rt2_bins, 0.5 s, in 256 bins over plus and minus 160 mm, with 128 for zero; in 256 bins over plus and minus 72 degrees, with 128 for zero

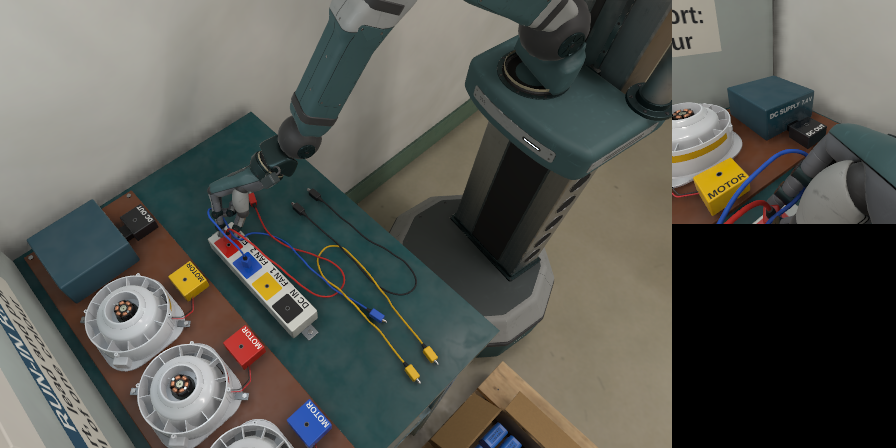R 691 -112 80, 48 39 -78, 59 -81 -4, 1, tips 8 31 125, 16 52 126, 6 41 64. Camera 793 427 914, -29 -44 -85, -83 56 -1

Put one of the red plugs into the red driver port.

0 129 127 126 144 136 115 255 128 128 128 128 128 128 128 128 128
